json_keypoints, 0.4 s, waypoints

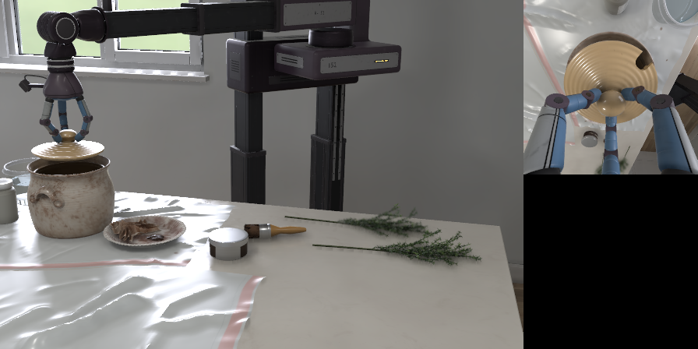R 284 -919 1135, 0 0 -100, -39 92 0, 34, tips 0 -24 145, 22 13 145, -22 14 146. Camera 1819 -1296 1506, -82 48 -29, 51 86 0
{"arm": {"points": [284.1, -919.0, 1254.7, 294.2, -943.7, 1134.6, 273.2, -893.9, 1134.8], "thumb": [0.0, -23.8, 144.7], "index": [21.6, 13.2, 145.4], "middle": [-22.2, 13.5, 145.7]}}

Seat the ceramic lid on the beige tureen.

{"arm": {"points": [283.6, -918.5, 1222.6, 290.9, -936.5, 1102.5, 275.6, -900.2, 1102.6], "thumb": [0.0, 1.2, 131.7], "index": [-14.2, -6.2, 119.4], "middle": [15.6, -5.7, 117.7]}}
